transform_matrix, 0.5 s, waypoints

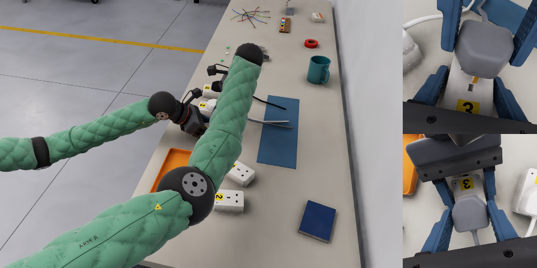R 923 205 931, -36 13 -92, 34 94 0, 49. L 913 209 866, 76 -27 -59, -34 -94 0, 63. Camera 401 -530 1613, 40 65 -65, 85 -52 1
right matrix: -0.869 0.339 -0.361 0.923 0.314 0.941 0.130 0.205 0.384 0.000 -0.924 0.931; gripper: 0.049
left matrix: 0.554 -0.338 0.761 0.913 -0.201 -0.941 -0.272 0.209 0.808 -0.002 -0.589 0.866; gripper: 0.063

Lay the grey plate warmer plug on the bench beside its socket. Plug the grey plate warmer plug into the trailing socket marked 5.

right matrix: -0.869 0.340 -0.361 0.954 0.315 0.941 0.126 0.170 0.383 -0.004 -0.924 0.930; gripper: 0.039
left matrix: 0.553 -0.338 0.762 0.911 -0.201 -0.941 -0.271 0.210 0.809 -0.003 -0.588 0.868; gripper: 0.072
